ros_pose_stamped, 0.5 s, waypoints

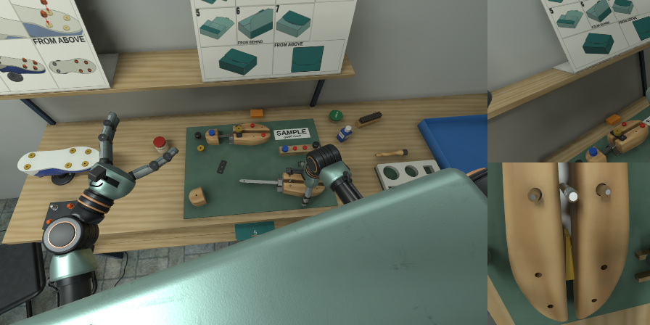R 353 -335 39, 11 -5 -99, 92 -37 12, 126, tips 0 -76 145, 12 74 147, -12 74 146. L 467 99 386, 71 -70 10, -65 -70 -31, 126, tips 0 75 145, 12 -74 147, -12 -74 147. Base. Camera 112 -21 822, 44 -15 -88, -33 -95 0
right_pose: {position: {x: 0.3525, y: -0.3349, z: 0.0386}, orientation: {x: 0.827, y: 0.559, z: 0.033, w: 0.051}}
right_gripper: {position: 0.1261}
right_thumb: {thumb_x: 0.0000, thumb_y: -0.0756, thumb_z: 0.1451}
right_index: {index_x: 0.0115, index_y: 0.0738, index_z: 0.1467}
right_middle: {middle_x: -0.0115, middle_y: 0.0742, middle_z: 0.1464}
left_pose: {position: {x: 0.4671, y: 0.0990, z: 0.3861}, orientation: {x: 0.572, y: -0.348, z: 0.723, w: 0.172}}
left_gripper: {position: 0.1261}
left_thumb: {thumb_x: 0.0000, thumb_y: 0.0751, thumb_z: 0.1454}
left_index: {index_x: 0.0115, index_y: -0.0741, index_z: 0.1465}
left_middle: {middle_x: -0.0115, middle_y: -0.0741, middle_z: 0.1465}
base: {forward: 0.0000, left: 0.0000, turn_left: 0.000}

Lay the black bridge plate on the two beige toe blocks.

right_pose: {position: {x: 0.4198, y: -0.3182, z: 0.0945}, orientation: {x: 0.751, y: 0.650, z: 0.067, w: 0.094}}
right_gripper: {position: 0.1004}
right_thumb: {thumb_x: 0.0000, thumb_y: -0.0590, thumb_z: 0.1457}
right_index: {index_x: 0.0115, index_y: 0.0553, index_z: 0.1471}
right_middle: {middle_x: -0.0115, middle_y: 0.0552, middle_z: 0.1470}
left_pose: {position: {x: 0.4667, y: 0.0987, z: 0.3863}, orientation: {x: 0.572, y: -0.348, z: 0.723, w: 0.172}}
